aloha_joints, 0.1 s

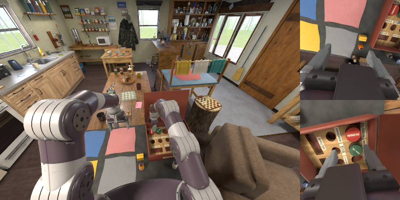R joints -9 62 0 77 0 41 -81, 559 -110 150, 1 0 -100, 100 -1 1, 68. L joints -9 19 2 107 0 52 9, 433 132 357, 0 0 -100, 0 -100 0, 94. Torso joints 811. Base. Camera 29 -10 897, 77 -10 -63, -13 -99 0
[-0.152, 0.326, 0.041, 1.866, 0.000, 0.910, 0.152, 1.00, -0.156, 1.074, -0.002, 1.346, 0.000, 0.713, -1.410, 0.73, 0.811, 0.000, 0.000, 0.000]

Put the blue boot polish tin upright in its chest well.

[-0.153, 0.326, 0.041, 1.865, 0.000, 0.909, 0.153, 1.00, -0.109, 0.939, 0.055, 1.527, 0.001, 0.618, -1.457, 0.72, 0.811, 0.000, 0.000, 0.000]
